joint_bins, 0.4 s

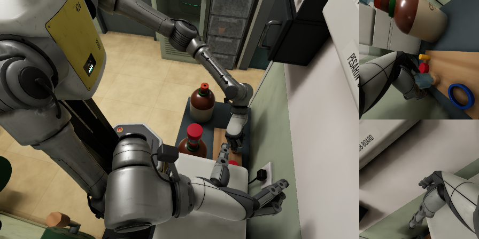R joints 14 24 26 143 38 -88 82, 555 -375 1128, 63 68 -37, 73 -69 -3, 104, tips 9 -10 133, 25 112 135, 7 113 135, -11 113 131. L joints 61 10 -67 60 97 -45 -100, 669 -160 752, 42 -34 -84, 63 78 0, 32, tips 13 -16 134, 16 -81 135, 7 -47 80, -11 -44 71. Torso joints 727. Base. Camera 417 -483 1474, -1 53 -85, 100 0 -2

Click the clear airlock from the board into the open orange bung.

128 128 128 128 128 128 128 255 128 128 128 128 128 128 128 128 128 128 128 128 128 128 128 128 128 128 128 59 129 125 128 128 132 128 128 128 128 128 128 128 128 128 128 128
